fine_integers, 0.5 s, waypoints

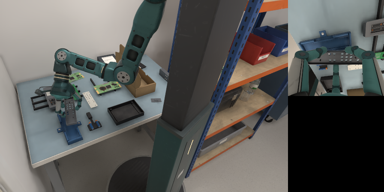R 348 236 900, 0 -1 -100, 52 -85 0, 60, tips 0 -37 152, 32 18 152, -35 20 153. Base. Camera -324 528 1555, 48 -61 -64, -75 -66 7
34827,23611,89994,30185,8497,-94,5960,0,-3686,15213,3199,1847,15230,-3507,2025,15270,0,0,0

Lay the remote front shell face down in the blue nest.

31490,27066,87594,29339,11397,-75,4561,0,-3428,15163,2866,1643,15164,-2704,1623,15085,11,0,-5
